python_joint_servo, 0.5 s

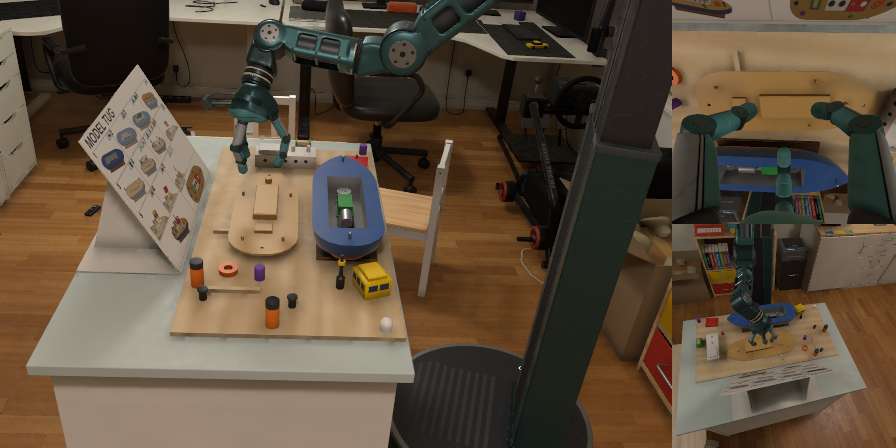R joints -8 38 58 39 -84 109, 582 141 135, -4 2 -100, -19 -98 -1, 72, tips 0 -44 153, 39 22 153, -38 22 153. Torso joints 768. Base. Camera 105 1292 716, 21 -84 -51, -96 -28 6
arm.servo_j([-0.134, 0.662, 1.004, 0.684, -1.463, 1.904])
arm.gripper.move(0.072)
arm.move_thumb(0.000, -0.044, 0.153)
arm.move_index(0.039, 0.022, 0.153)
arm.move_middle(-0.038, 0.022, 0.153)
torso.move(0.768)
base.move(0.000, 0.000, 0.000)

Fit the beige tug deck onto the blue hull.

arm.servo_j([-0.133, 0.662, 1.007, 0.684, -1.465, 1.904])
torso.move(0.741)
